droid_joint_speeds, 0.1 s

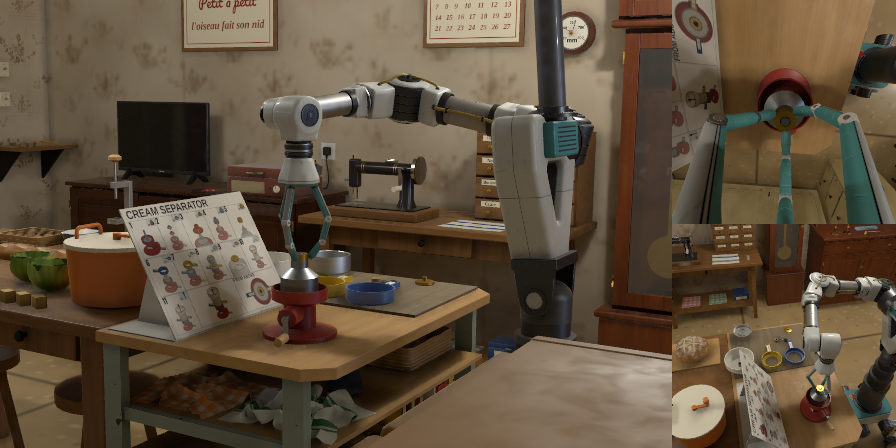R joints 108 2 -100 79 -76 84 97, 487 164 176, 0 0 -100, -92 38 0, 32, tips 0 -21 199, 22 10 200, -17 14 199. Torso joints 289. Base. Camera -628 1770 526, 53 -83 -14, -84 -54 1

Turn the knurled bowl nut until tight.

[0.13, 0.10, 0.09, 0.05, 0.09, 0.13, -0.04, 0.75, 0.000, -0.090, 0.000, 0.045, 0.047, -0.001, -0.064, 0.025, 0.000, 0.000, 0.000, 0.000, 0.00]
